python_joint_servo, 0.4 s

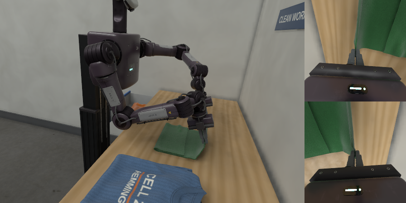R joints 17 -5 -3 98 -50 -97 -38, 558 -125 909, 34 0 -94, 94 0 34, 4. L joints 89 36 -103 98 -65 -22 60, 553 133 911, 36 -1 -93, -93 0 -36, 3. Torso joints 760. Base. Camera 517 -919 1372, -26 90 -36, 95 30 7
right.servo_j([0.293, -0.093, -0.045, 1.708, -0.875, -1.692, -0.664])
right.gripper.move(0.004)
left.servo_j([1.546, 0.625, -1.802, 1.708, -1.138, -0.376, 1.039])
left.gripper.move(0.003)
torso.move(0.760)
base.move(0.000, 0.000, 0.000)

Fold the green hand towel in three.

right.servo_j([0.124, 0.047, -0.152, 1.972, -0.887, -1.590, -0.531])
right.gripper.move(0.000)
left.servo_j([1.570, 0.716, -1.848, 1.982, -1.120, -0.608, 1.181])
left.gripper.move(0.000)
torso.move(0.759)
